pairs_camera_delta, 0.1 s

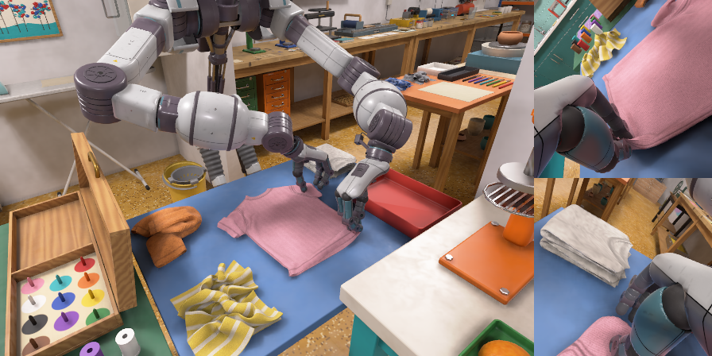R 139 19 1040, 9 84 54, 89 -31 34, 30, tips 21 33 153, 30 84 155, 5 83 154. L 231 116 855, 15 92 35, 81 -32 49, 0, tips 22 -55 151, 30 -71 156, 6 -63 153. Base. Camera 585, -5 -86 -51

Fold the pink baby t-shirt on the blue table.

R: position x=+0 y=+2 z=+1 grip=+1 thumb thumb_x=+0 thumb_y=+0 thumb_z=+0 index index_x=+0 index_y=+0 index_z=+0 middle middle_x=+0 middle_y=+0 middle_z=+0 | L: thumb thumb_x=+4 thumb_y=-29 thumb_z=-15 index index_x=-1 index_y=+28 index_z=-13 middle middle_x=+0 middle_y=+9 middle_z=-5
